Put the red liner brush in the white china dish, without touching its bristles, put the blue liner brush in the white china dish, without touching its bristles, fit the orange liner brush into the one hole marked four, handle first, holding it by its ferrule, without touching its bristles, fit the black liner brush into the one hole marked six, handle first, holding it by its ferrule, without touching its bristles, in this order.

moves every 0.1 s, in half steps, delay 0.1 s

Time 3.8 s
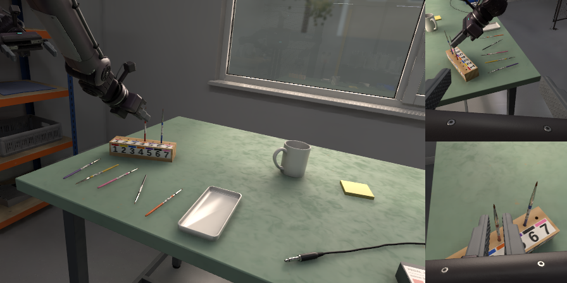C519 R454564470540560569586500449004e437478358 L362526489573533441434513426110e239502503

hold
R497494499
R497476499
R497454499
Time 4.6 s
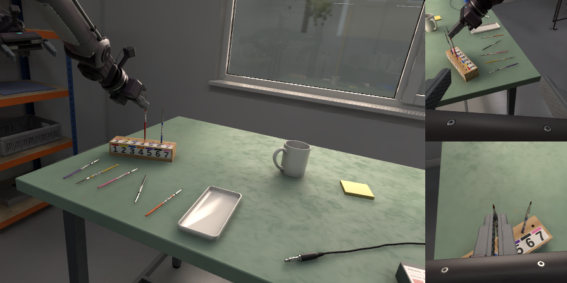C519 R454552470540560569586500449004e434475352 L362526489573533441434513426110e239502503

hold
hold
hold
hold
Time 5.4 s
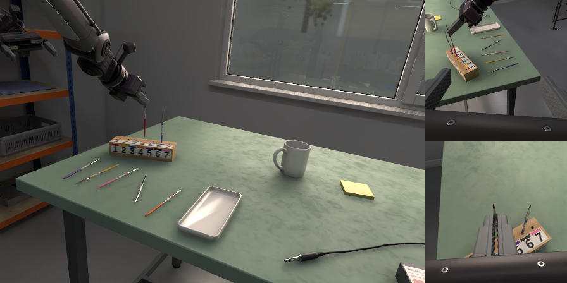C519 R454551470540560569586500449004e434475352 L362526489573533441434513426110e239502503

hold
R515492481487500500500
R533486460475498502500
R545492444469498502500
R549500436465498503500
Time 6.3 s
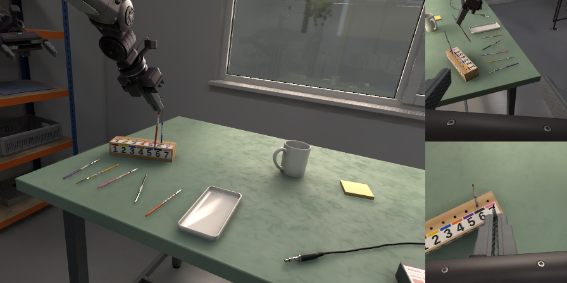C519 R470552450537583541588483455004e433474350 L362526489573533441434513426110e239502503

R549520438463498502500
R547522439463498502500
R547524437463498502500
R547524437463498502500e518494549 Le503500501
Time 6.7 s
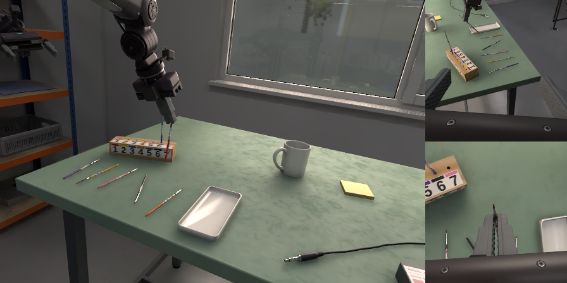C519 R482557436534592517589474464004e436474357 L362526489573533441434513426110e239502503

R546526439463498502500e518494555
R548526440463496502500e517498560
R546532439463496502500
R544532440463498502500
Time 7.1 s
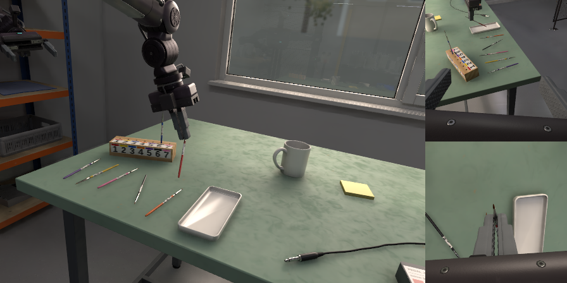C519 R492564423532594491591467475004e440473368 L362526489573533441434513426110e239502503

R542536442463498502500
R543538444463496502500
R541542445462496500500
R540544447464496499500
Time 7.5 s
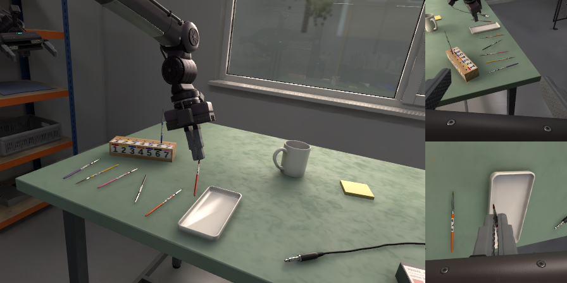C519 R503572410530589465592463487004e441478385 L363526489573533441434513426110e239502503

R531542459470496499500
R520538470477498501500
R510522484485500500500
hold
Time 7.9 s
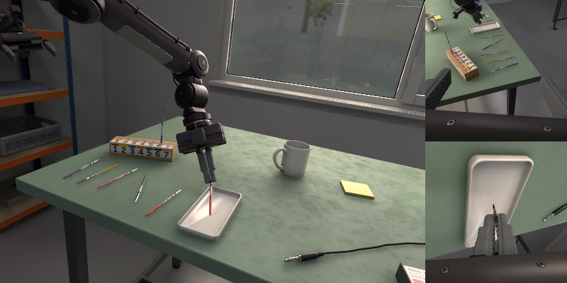C519 R509582402530580448593463496004e437488401 L363526489573533441434513426110e239502503

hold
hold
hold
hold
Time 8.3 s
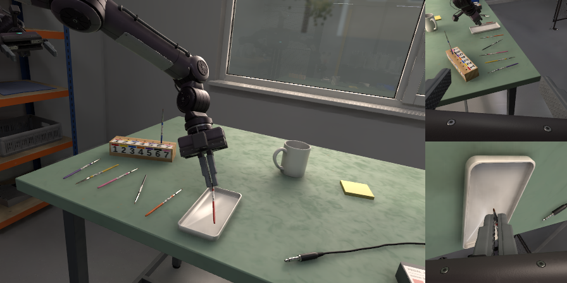C519 R510582402530579447593462496004e437488401 L362526489573533441434513426110e239502503

hold
Re496512499
hold
Re496518495
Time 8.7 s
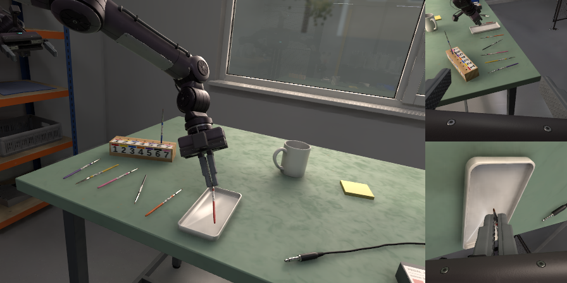C519 R510582402530579447592462496004e437489400 L362526489573533441434513426110e239502503

R496498499
Re498516492
Re497516490
Re497522484
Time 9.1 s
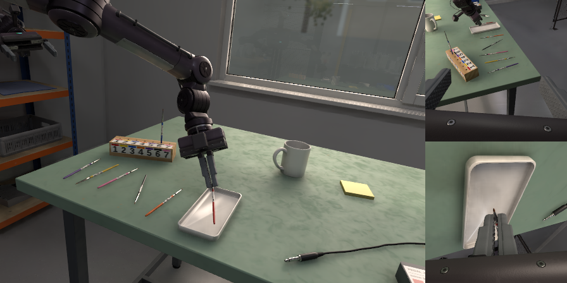C519 R510582402530579447593462496004e437491399 L363526489573533441434513426110e239502503

Re497528478
Re497534472
Re495540466
Re495546459
Re493552452
Re491558446
Re489566440
Re487574433
Re485582427
Re483588421
Re484586423
R497500499497500499500e481588435
R497512499489504499500e471608448
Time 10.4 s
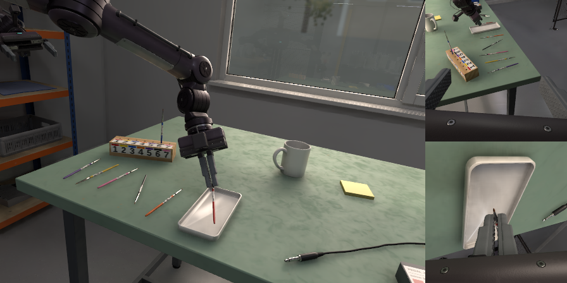C519 R509583405532580449593462498004e437493398 L362526489573533441434513426110e239502503

R501514479479512500500
R499512452471522501500
R486522437466526507500
R473532443
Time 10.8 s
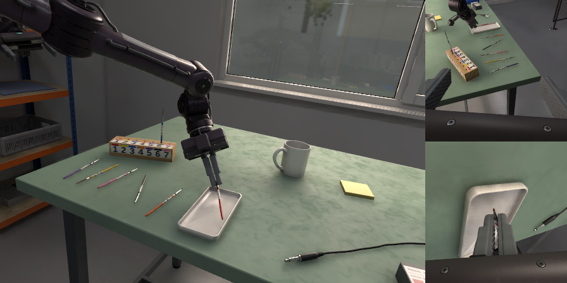C519 R511586405530574440592461498004e432504400 L362526489573533441434513426110e239502503

R481522479490508503510
R498500501499500498500
hold
hold
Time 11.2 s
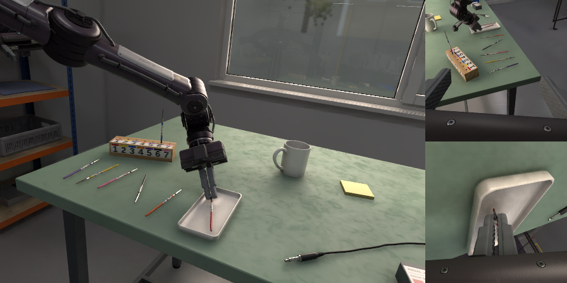C519 R509590402527572435593463497009e431505402 L362526489573533441434513426110e239502503

hold
hold
hold
hold
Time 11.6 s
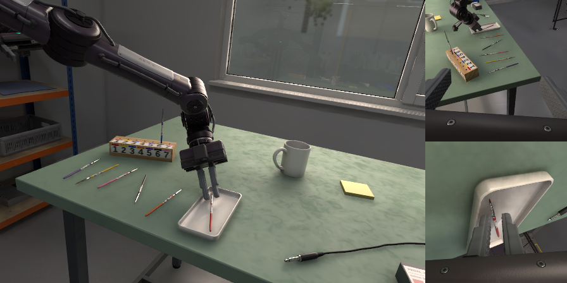C519 R510590402527572436593463497014e431505403 L363526489573533441434513426110e239502503

hold
hold
R494494500
hold
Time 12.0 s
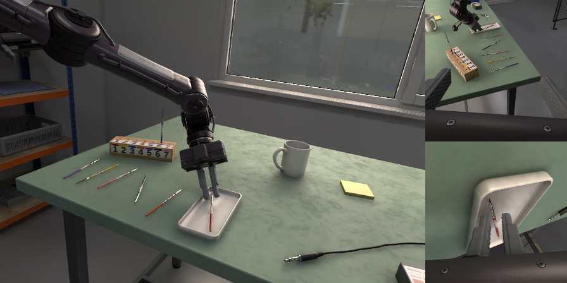C519 R509590402527572436593463497014e431505402 L362526489573533441434513426110e239502503

hold
R490472507501500497500
R485452518505502496500
R480452523513506489500
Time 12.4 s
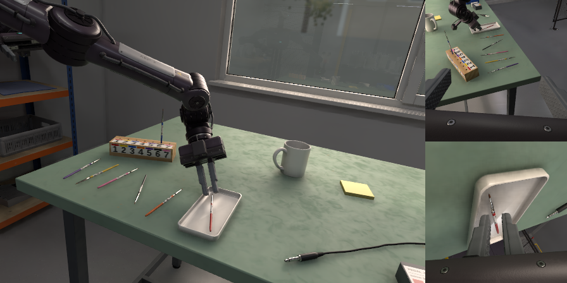C519 R508585405528572437592461496014e432504400 L363526489573533441434513426110e239502503

R471460526522510483506
R465466528527512479500
R462472533527512481500e490528457
R468478531522510484500e474552471
